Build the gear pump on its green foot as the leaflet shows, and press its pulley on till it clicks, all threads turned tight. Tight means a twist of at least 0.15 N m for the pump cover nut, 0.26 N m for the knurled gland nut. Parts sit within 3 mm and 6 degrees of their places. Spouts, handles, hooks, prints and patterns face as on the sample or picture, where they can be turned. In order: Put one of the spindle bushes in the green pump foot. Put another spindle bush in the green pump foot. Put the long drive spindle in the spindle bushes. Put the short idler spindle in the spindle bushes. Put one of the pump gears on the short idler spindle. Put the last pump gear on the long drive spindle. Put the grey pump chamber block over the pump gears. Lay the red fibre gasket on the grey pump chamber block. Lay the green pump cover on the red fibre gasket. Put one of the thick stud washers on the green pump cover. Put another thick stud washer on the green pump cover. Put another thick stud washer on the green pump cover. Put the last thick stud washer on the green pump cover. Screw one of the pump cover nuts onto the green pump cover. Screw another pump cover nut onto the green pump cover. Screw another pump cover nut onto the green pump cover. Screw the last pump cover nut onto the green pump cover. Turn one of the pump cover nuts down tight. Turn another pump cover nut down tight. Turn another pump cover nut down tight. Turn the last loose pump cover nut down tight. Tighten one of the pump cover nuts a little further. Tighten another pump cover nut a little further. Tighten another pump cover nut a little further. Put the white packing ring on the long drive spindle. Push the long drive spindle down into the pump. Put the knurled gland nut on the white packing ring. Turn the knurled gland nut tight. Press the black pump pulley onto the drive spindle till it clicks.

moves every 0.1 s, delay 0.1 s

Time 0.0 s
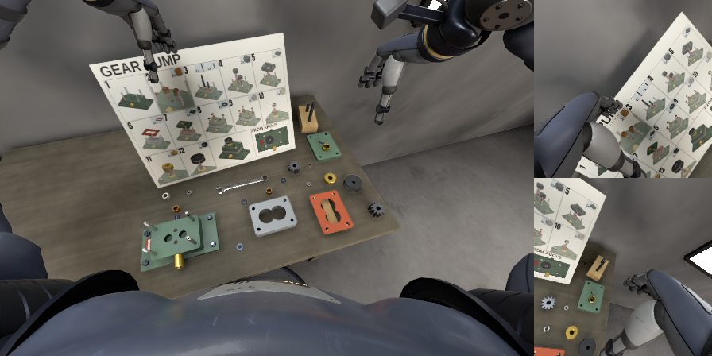C559 R553559334500600500503500600096t515488623i521606624m504606625r487607622l472604602e623541281 L443551354500600500497500400096t515512623i521394624m504394625r487393622l472396602e381541293 E501558

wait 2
R498501499499500501500
R496503497498499503500
R493505495497498505500
R491507492495498507500e503499495
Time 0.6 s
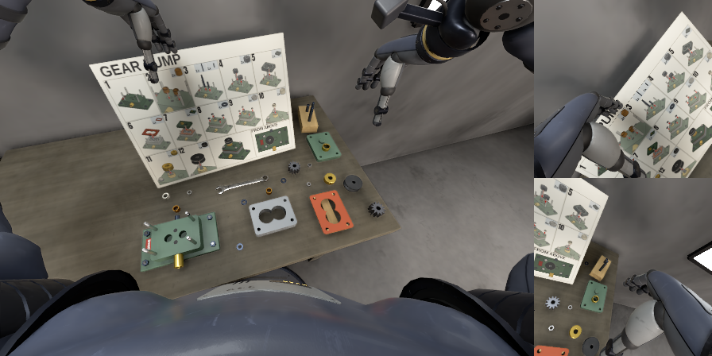C559 R550561332495600496501504600096t515488623i521606624m504606625r487607622l472604602e623541281 L443551354500600500497500400096t515512623i521394624m504394625r487393622l472396602e381541293 E501558

R488508490493497509500e504499494
R485507488492497511500e505502494
R482508485490497514500e504503494
R480507482488498516500e506503492
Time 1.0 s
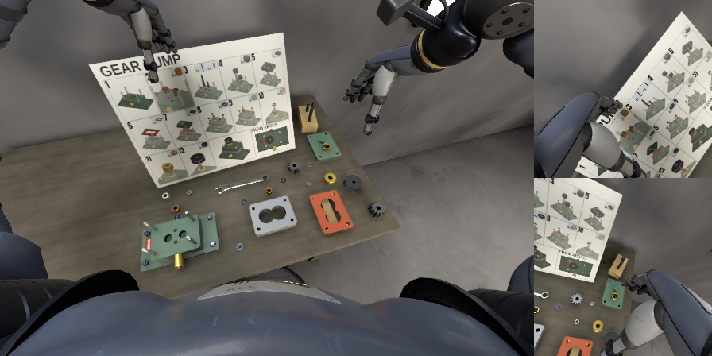C559 R543565326477596483495517598096t515488623i521606624m504606625r487607622l472604602e625542278 L443551354500600500497500400096t515512623i521394624m504394625r487393622l472396602e381541293 E501558

R478505480487498518500e505503492
R476501479485499521500e506505491
R475497478483501523500e505504491
R475492477481502525500e507503488
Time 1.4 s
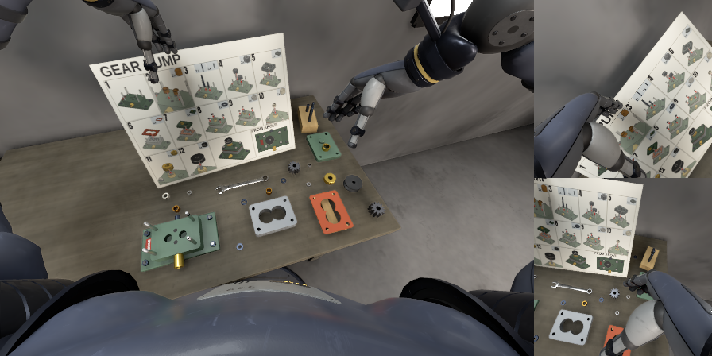C559 R532564317453581465487533593096t515488623i521606624m504606625r487607622l472604602e627543275 L443551354500600500497500400096t515512623i521394624m504394625r487393622l472396602e381541293 E501558

R475486478480504527500e507503487
R476480481478506528500e507503487
R479474486476509530500e507504486
R484468492474511531500e507506485
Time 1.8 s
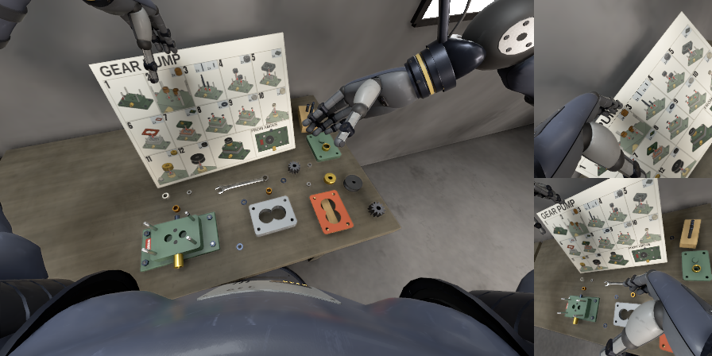C559 R520552308420533451475556579096t515488623i521606624m504606625r487607622l472604602e630545269 L443551354500600500497500400096t515512623i521394624m504394625r487393622l472396602e381541294 E501558

R489463500472513532500e506504485
R495462509469516532500e507504484
R503462519468519532500e507504482
R512465528466521532500e507505481
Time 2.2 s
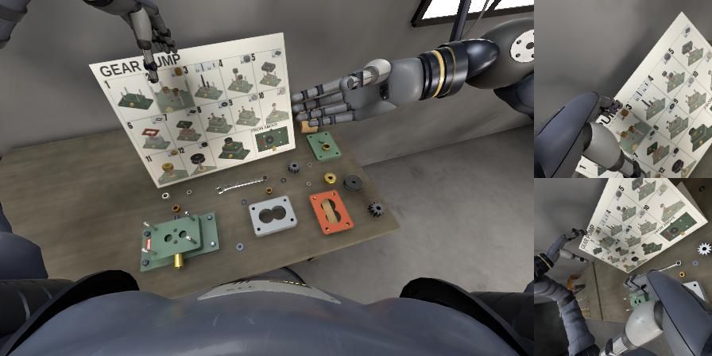C559 R519534314408472472461572557096t515488623i521606624m504606625r487607622l472604602e632546263 L443551354500600500497500400096t515512623i521394624m504394625r487393622l472396602e381541293 E501558

R522471537465522532500e505505482
R531481544464524531500e506503482
R539493549462526530500e505502481 Le500498499
R546506549460527529500e505502481
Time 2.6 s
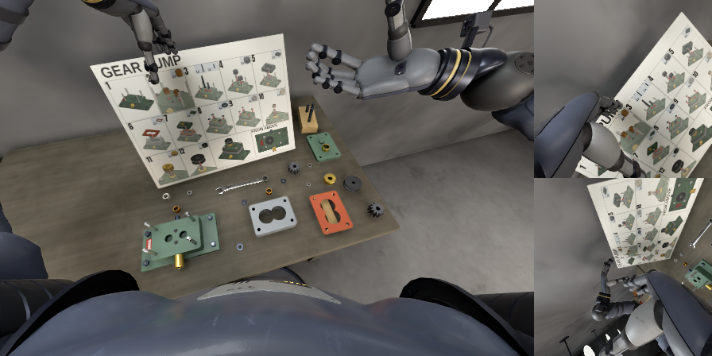C559 R531526333427435523445575536096t515488623i521606624m504606625r487607622l472604602e635548255 L443551354500600500497500400096t515512623i521394624m504394625r487393622l472396602e381541293 E501558

R553519547459528527500
R558534542459528525500
R560547533459529524500
R559559521458529523500
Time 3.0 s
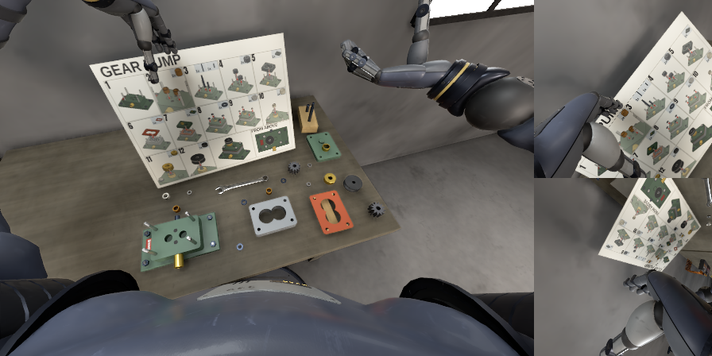C559 R561543354482455587426565518096t515488623i521606624m504606625r487607622l472604602e636548247 L443551354500600500497500400096t515512623i521394624m504394625r487393622l472396602e381541293 E501558

R555567508458528521500
R551571495458527520500
R546569483459526520500
R542557475461527522500
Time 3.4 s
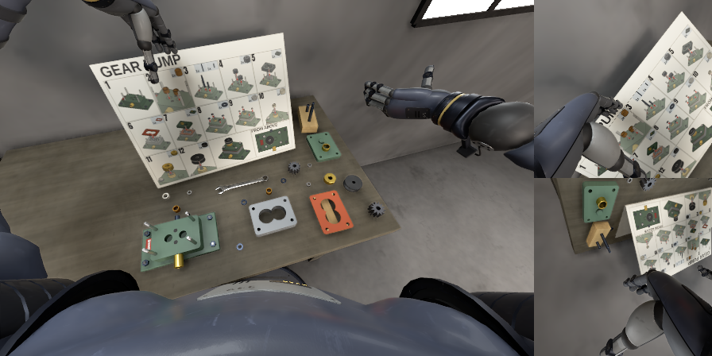C559 R582572352521507598415551514096t515488623i521606624m504606625r487607622l472604602e637548238 L443551354500600500497500400096t515512623i521394624m504394625r487393622l472396602e381541293 E501558

R539537473465530526500
R534518473470532529500
R527507473474532530500
R520502472477531529500
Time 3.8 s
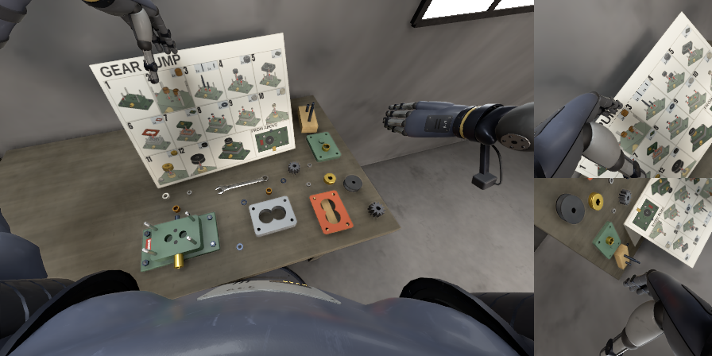C559 R598585339544562565410524537096t515488623i521606624m504606625r487607622l472604602e637548232 L443551354500600500497500400096t515512623i521394624m504394625r487393622l472396602e381541293 E501558

R514497473479529528500
R510493475482526526500
R506491478485523524500
R503489481487521521500
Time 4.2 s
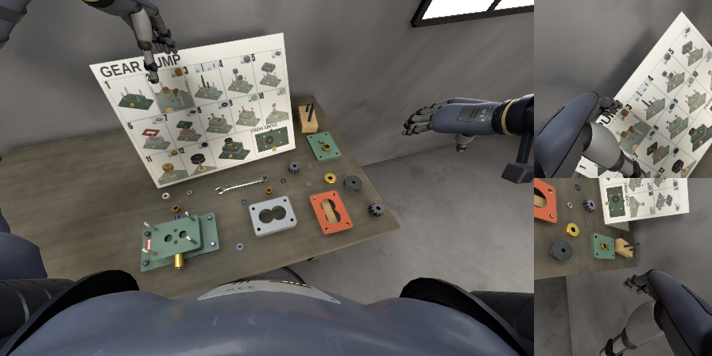C559 R602584327531591529425505566096t515488623i521606624m504606625r487607622l472604602e637548226 L443551354500600500497500400096t515512623i521394624m504394625r487393622l472396602e381541293 E501558

R501489484488519518500e499504495
R501489486490516516500e500506496 Le501502502
R500490488491513514500
R499491490493511512500
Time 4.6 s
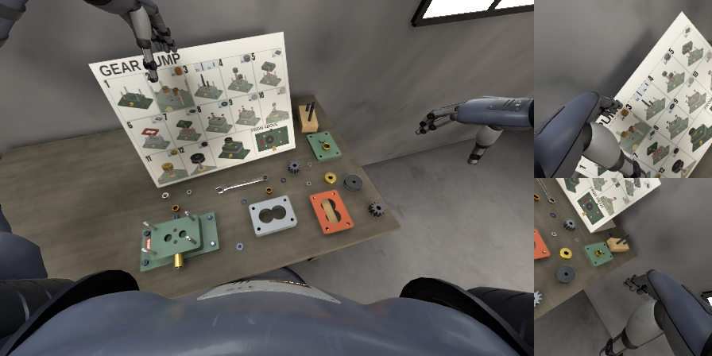C559 R602579319512599508443500582096t515488623i521606624m504606625r487607622l472604602e636549224 L443551354500600500497500400096t515512623i521394624m504394625r487393622l472396602e381541293 E501558

R499493491494509510500
R499494493495506507500
R499496496497504504500
R500498498499502502500
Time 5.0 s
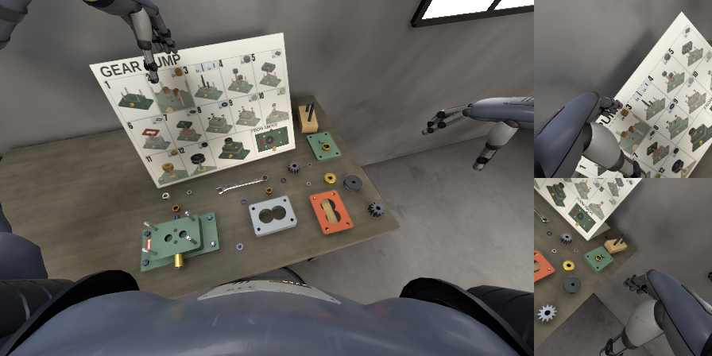C559 R601577316501600500452500588096t515488623i521606624m504606625r487607622l472604602e636549223 L443551354500600500497500400096t515512623i521394624m504394625r487393622l472396602e381541293 E501558

R500499499
hold
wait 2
Ri499500500m500490500r500497501
Ri497500500m500466493r500476499l501488505
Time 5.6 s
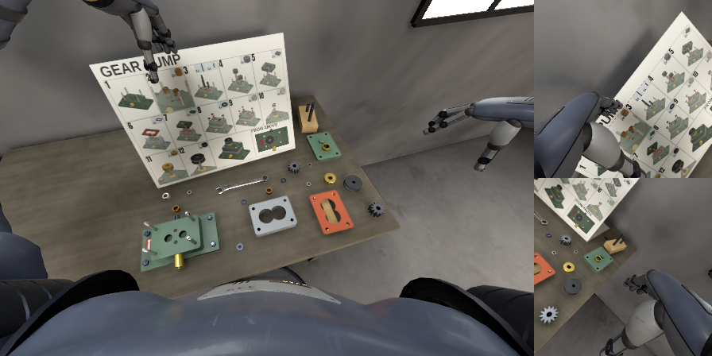C559 R601577316500600500452500588096t515488623i521606624m504604625r487606622l472604602e636549223 L443551354500600500497500400096t515512623i521394624m504394625r487393622l472396602e381541293 E501558

Ri495500500m501446471r501442481l504457504
Ri495500500m502453457r502441455l507438480
Rm502475463r502465451l505452456
Rm501493481r501491469l502480458
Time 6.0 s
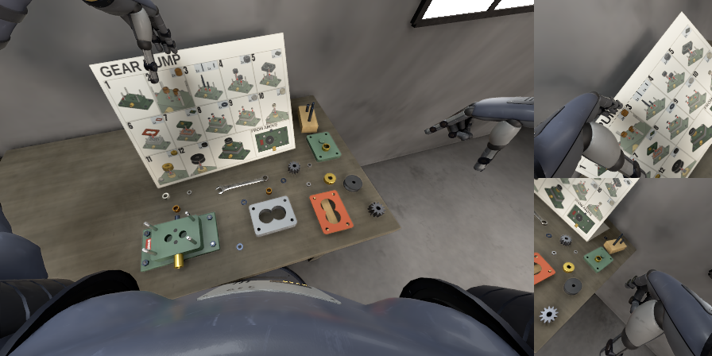C559 R601577316500600500452500588072t515488623i515605624m506545584r489540580l478540583e636549223 L443551354500600500497500400096t515512623i521394624m504394625r487393622l472396602e381541293 E501558

Rm500498493r501499490l501498479
Rm500500495r501500498
Rm500500496r500500498l501500498
hold
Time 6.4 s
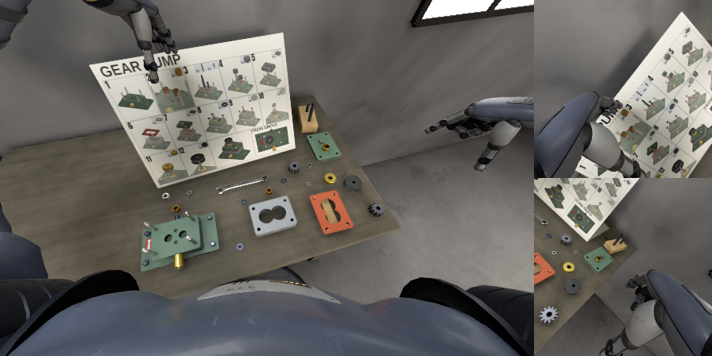C559 R601577316500600500452500588072t515488623i515605624m506544574r490540569l479538562e636549223 L443551354500600500497500400096t515512623i521394624m504394625r487393622l472396602e381541293 E501558

Rr500500498
Rr500500498l500501499 B500500502
B501500510
Rl500501499 B502500522
R499500501r500501499 L498500500 B504500536
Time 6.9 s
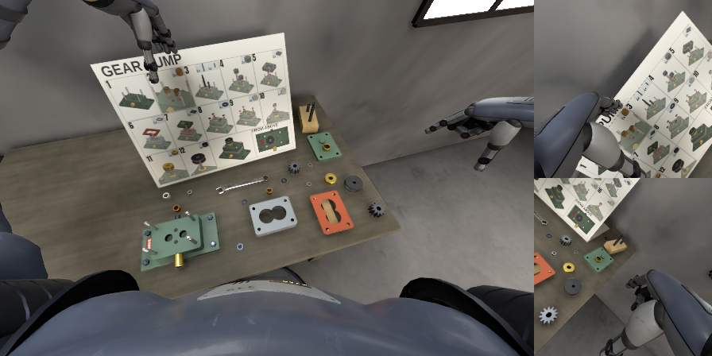C559 R601577316500600501452500588072t515488623i515605624m506544574r490540567l479539560e636549223 L443551354500600500497500400096t515512623i521394624m504394625r487393622l472396602e381541294 E501558

B505500547
R498500502 B506500557
R498500501 B506500565
L499500499 B507500572
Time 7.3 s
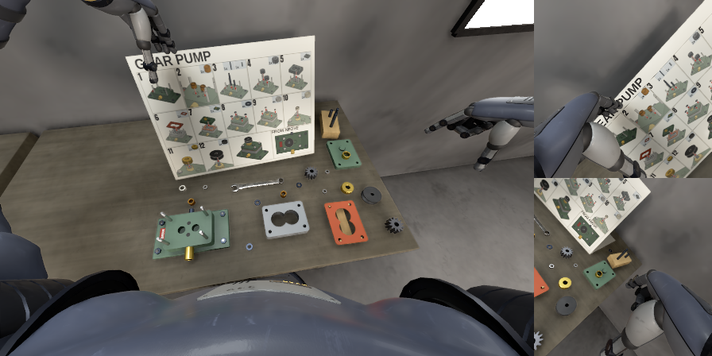C559 R600577316500600500452500588072t515488623i515605624m506544574r490540566l479539560e636549223 L443551354500600500497500400096t515512623i521394624m504394625r487393622l472396602e381541293 E501558

R499499500 B508501575
R499499500 B508501576
B507501575
B507501572
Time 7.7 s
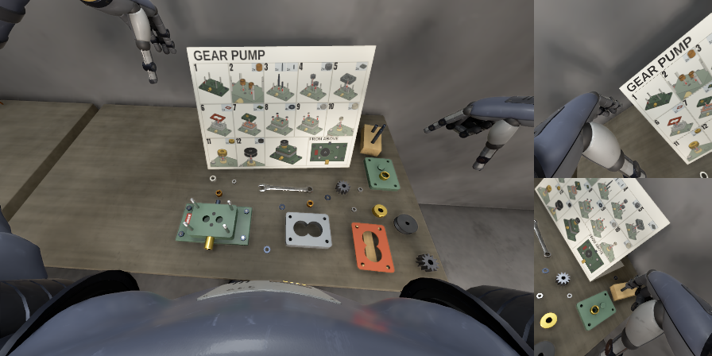C559 R600577316500600500452500588072t515488623i515605624m506544574r490540566l479539560e636549227 L443551354500600500497500400096t515512623i521394624m504394625r487393622l472396602e379541290 E501558

B507501566
B506500558
B505500549
R501500499 B504500538
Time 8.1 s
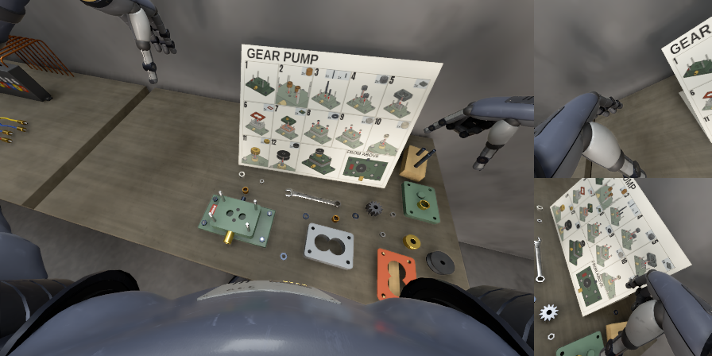C559 R600576316500600500452500588072t515488623i515605624m506544574r490540566l479539560e637549223 L443551354500600500497500400096t515512623i521394624m504394625r487393622l472396602e381541293 E501558

B503500525
L502499500 B501500512
R502500498 B495500503
B483500499
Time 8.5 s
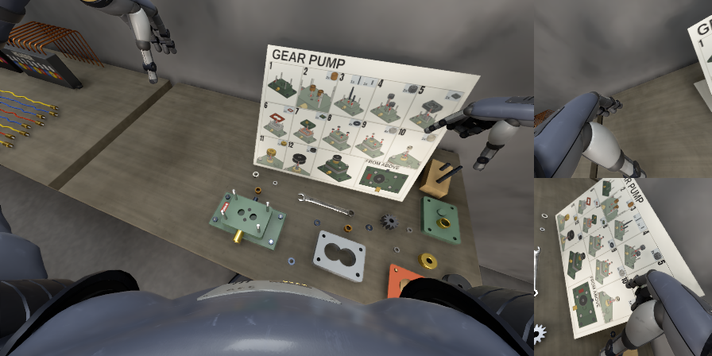C559 R601577316501600500452500588072t515488623i515605624m506544574r490540566l479539560e636549222 L443551354500600500497500400096t515512623i521394624m504394625r487393622l472396602e381541293 E501558

L501499497 B469500499
B456500500
B447500500
B441500501
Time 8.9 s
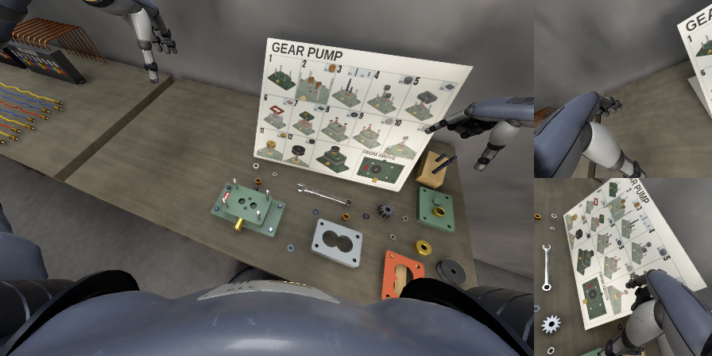C559 R601577316500600500452500588072t515488623i515605624m506544574r490540566l479539560e636549223 L443551354500600500497500400096t515512623i521394624m504394625r487393622l472396602e381541293 E501558

B440500501
B443500501
B451500500
B461500500
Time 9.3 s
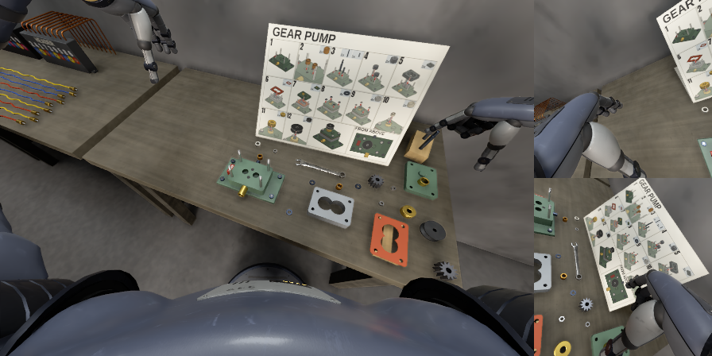C559 R601576316500600501452500588072t515488623i515605624m506544574r490540566l479539560e636549221 L443551354500600500497500400096t515512623i521394624m504394625r487393622l472396602e381541292 E501558

B474500500
B488500500
hold
hold
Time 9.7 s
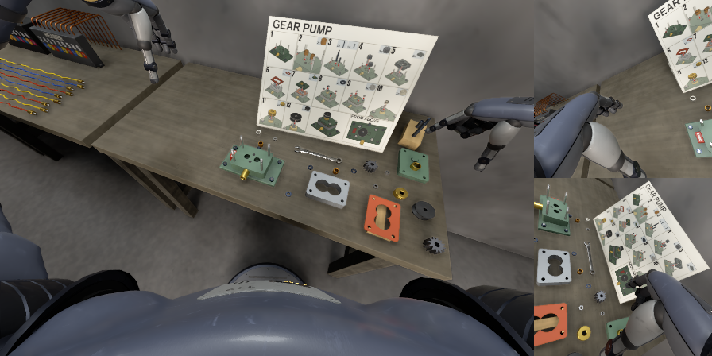C559 R601576316500600501452500588072t515488623i515605624m506544574r490540566l479539560e636549223 L443551354500600500497500400096t515512623i521394624m504394625r487393622l472396602e381541294 E501558

hold
hold
hold
hold
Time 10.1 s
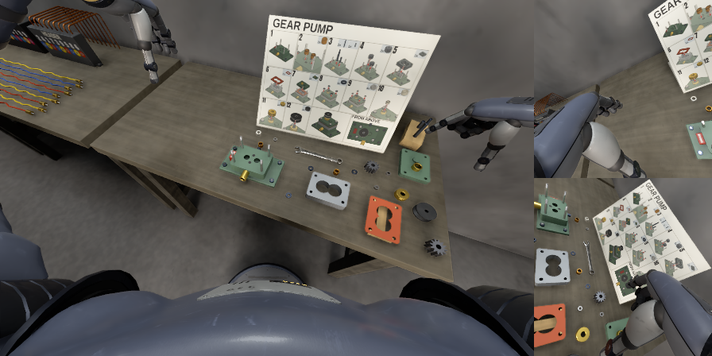C559 R601576316500600500452500588072t515488623i515605624m506544574r490540566l479539560e636549223 L443551354500600500497500400096t515512623i521394624m504394625r487393622l472396602e381541294 E501558

hold
hold
hold
hold
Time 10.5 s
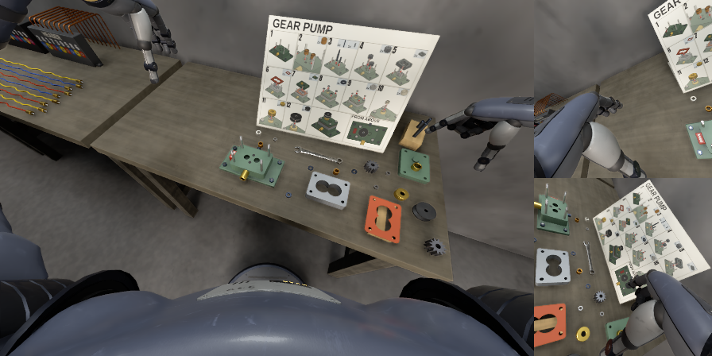C559 R601577316500600500452500588072t515488623i515605624m506544574r490540566l479539560e636549222 L443551354500600500497500400096t515512623i521394624m504394625r487393622l472396602e381541293 E501558

hold
hold
hold
hold
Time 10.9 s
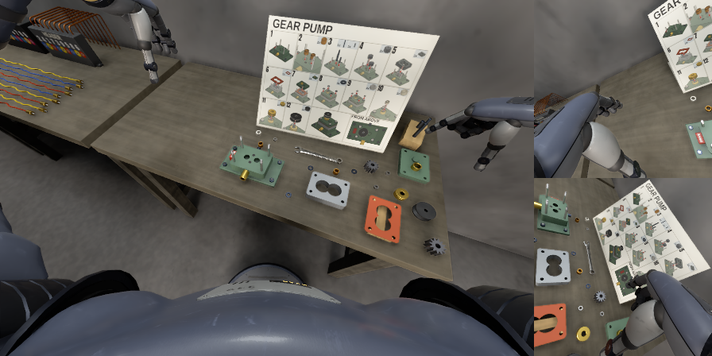C559 R601577316500600500452500588072t515488623i515605624m506544574r490540566l479539560e636549223 L443551354500600500497500400096t515512623i521394624m504394625r487393622l472396602e381541293 E501558

hold
hold
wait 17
R495506503500497500500t500507502i500487502 L494503495500503500500
R488513506500494500500t500512501i500482498 L487506489500506500500
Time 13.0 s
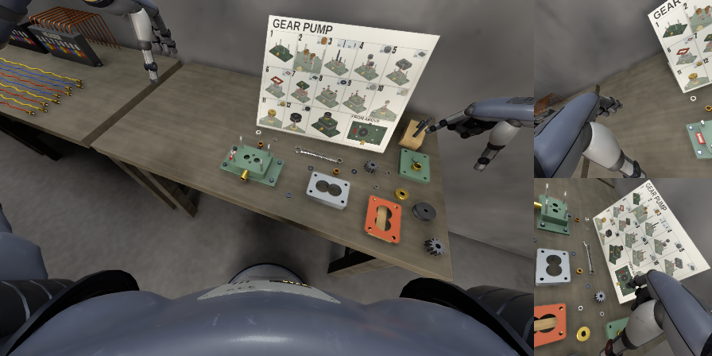C559 R600577316500600500451500587069t515489623i515602625m506544574r490540566l479539560e636549223 L442551353500600500495500400096t515512623i521394624m504394625r487393622l472396602e380542292 E501558

R479523510500494500500t500511501i500485496 L478512481500506500500
R472530514500496500500t500510499i500488486 L470516474500505500500
R469535516500496500500t500509494i501489485 L466519470500506500500
R469536517500495500500t500511487i502490489 L465520470500508500500
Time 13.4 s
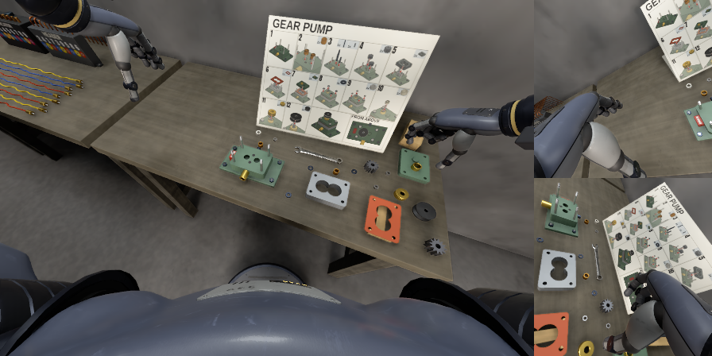C559 R589590322500600500445500583041t515505623i515579612m506544574r490540566l479539560e637548231 L431558343499600500487500401096t515512623i521394624m504394625r487393622l472396602e369546277 E501558

R469537519500493500500t500511484i501490496 L465522471500511499500
R469537520501491500500t501511488i501494499 L464522473499514499500
R467535519501489500500t501511494i501495500 L462521474499515500500
R465533518500487500500t501510498i500496500 L462520474500515500500
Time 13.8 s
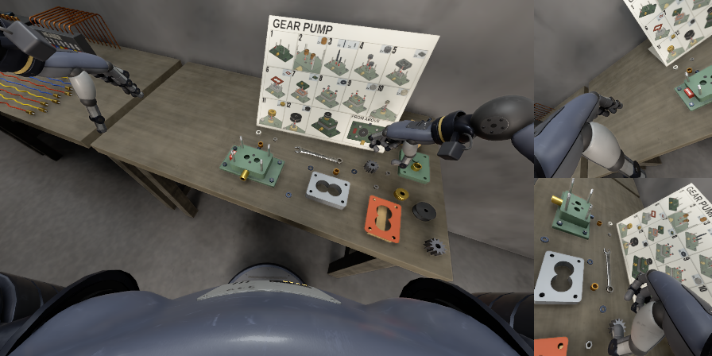C559 R574607331500600500432500573020t517521607i517569608m506544574r490540566l479539560e636549248 L413568330500600500465500406096t515512623i521394624m504394625r487393622l472396602e360547249 E501558

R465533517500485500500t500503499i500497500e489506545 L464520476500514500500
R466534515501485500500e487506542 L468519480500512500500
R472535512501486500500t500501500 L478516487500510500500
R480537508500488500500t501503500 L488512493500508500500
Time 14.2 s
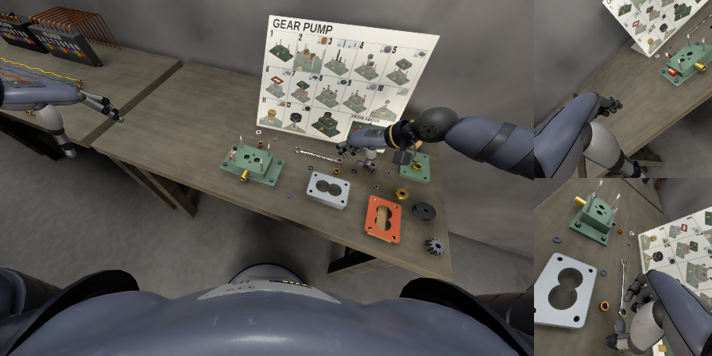C559 R561620337501600500419501559017t517524606i517567608m506544574r490540566l479539560e631552266 L402575322500600500451500413096t515512623i521394624m504394625r487393622l472396602e360543230 E501558

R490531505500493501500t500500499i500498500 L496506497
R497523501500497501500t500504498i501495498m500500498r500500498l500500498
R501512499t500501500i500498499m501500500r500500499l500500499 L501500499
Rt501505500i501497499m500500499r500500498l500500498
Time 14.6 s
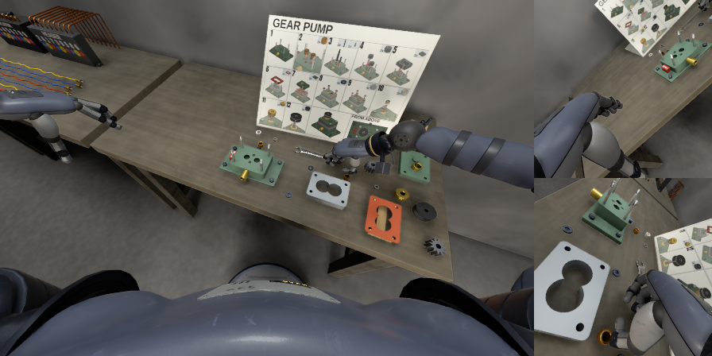C559 R558631338500600499415500553012t517527605i518564607m506544573r490540565l478539559e628556271 L401577322500600500448500415096t515512623i521394624m504394625r487393622l472396602e360542229 E501558

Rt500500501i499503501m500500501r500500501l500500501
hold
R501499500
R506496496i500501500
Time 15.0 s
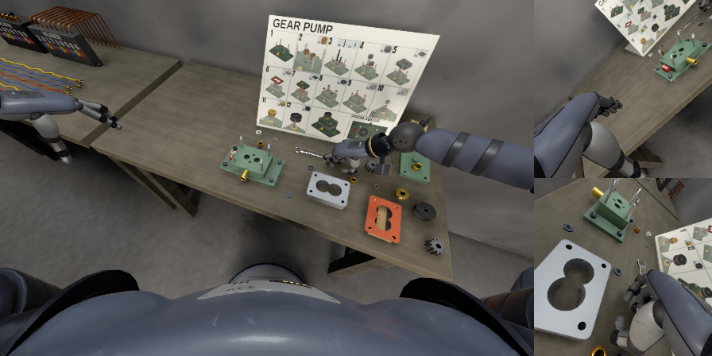C559 R559630338500600500415500553013t517527606i517567608m506544574r490540566l478539560e629556270 L401577322500600500448500415096t515512623i521394624m504394625r487393622l472396602e360542229 E501558

R512492491500501500500
R519490486500500500500
R523490483500498500500
R522493484
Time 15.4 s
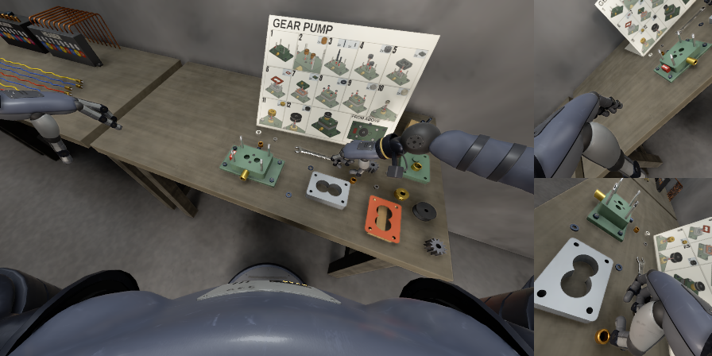C559 R567626332500600500415500552013t517527606i517567607m506544574r490540566l478539560e632554262 L401577322500600500448500415096t515512623i521394624m504394625r487393622l472396602e360542229 E501558

R518499488500500500500
R510507494
R503512498
R500509500
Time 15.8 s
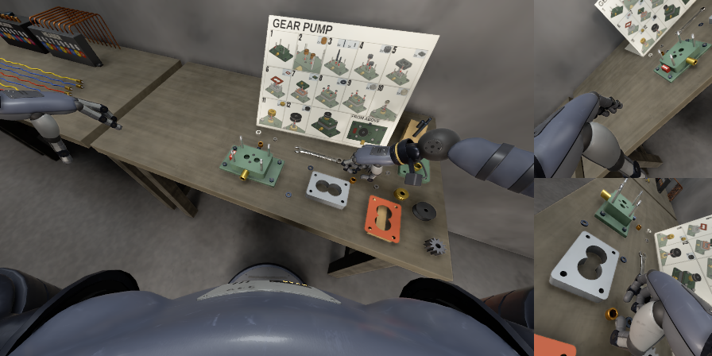C559 R571629329500600500415500552013t517527606i517567607m506544574r490540566l478539560e634554257 L401577322500600500448500415096t515512623i521394624m504394625r487393622l472396602e360542229 E501558

hold
hold
hold
R500503500
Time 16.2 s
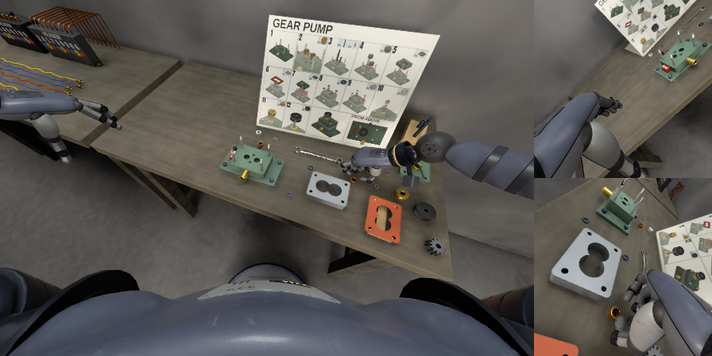C559 R571630329500600500415500552013t517527606i517567607m506544574r490540566l478539560e634554257 L401577322500600500448500415096t515512623i521394624m504394625r487393622l472396602e360542229 E501558

R500506500
R500509500
R500510500
R500509500
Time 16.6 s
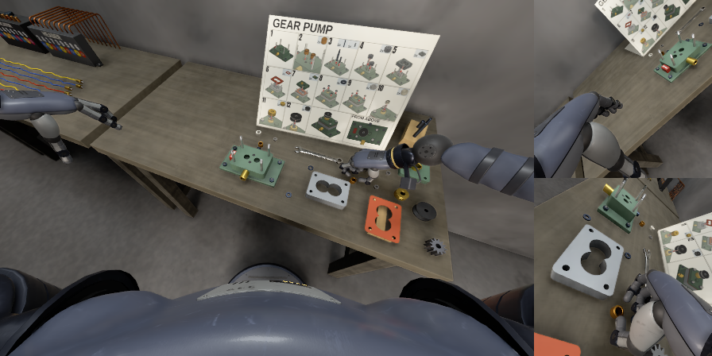C559 R571634329500600500415500552013t517527606i517567607m506544574r490540566l478539560e633555258 L401577322500600500448500415096t515512623i521394624m504394625r487393622l472396602e360542229 E501558

R501507500
R501504500
hold
hold
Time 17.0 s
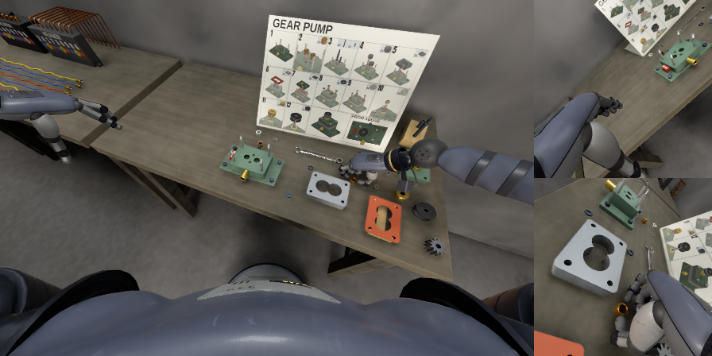C559 R571635329500600500415500552013t517527606i517567607m506544574r490540566l478539560e633556258 L401577322500600500448500415096t515512623i521394624m504394625r487393622l472396602e360542229 E501558

Rt500504500i500496500
Rt500505500i500495500
hold
Ri501495500
Rt500498499i500499499
